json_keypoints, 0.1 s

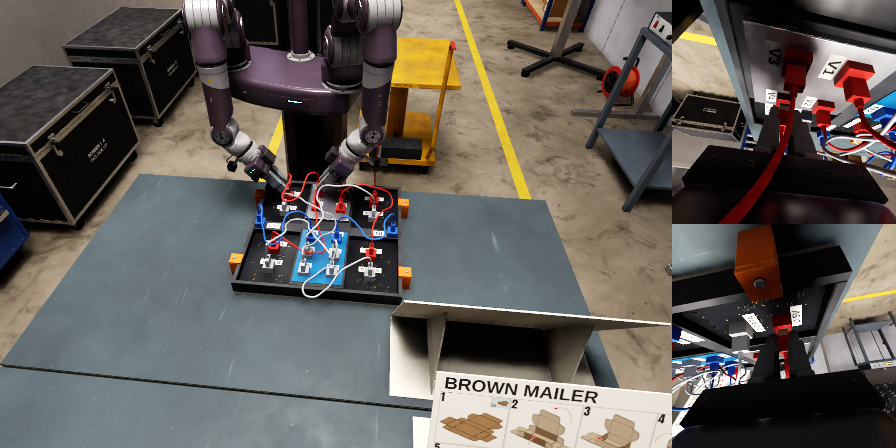R 323 101 78, -16 62 -77, -97 -25 0, 17. L 299 214 100, 14 -55 -82, 97 24 0, 17. Base. Camera 1169 572 837, -68 -25 -69, -35 94 0
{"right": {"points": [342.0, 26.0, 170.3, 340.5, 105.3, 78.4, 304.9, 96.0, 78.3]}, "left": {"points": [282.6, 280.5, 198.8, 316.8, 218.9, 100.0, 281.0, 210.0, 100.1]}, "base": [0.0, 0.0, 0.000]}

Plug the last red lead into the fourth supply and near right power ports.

{"right": {"points": [342.0, 25.5, 166.5, 332.6, 102.7, 74.6, 313.2, 97.7, 74.5]}, "left": {"points": [281.7, 279.7, 195.0, 312.0, 217.1, 96.2, 284.4, 210.2, 96.2]}, "base": [0.1, 0.0, 0.000]}
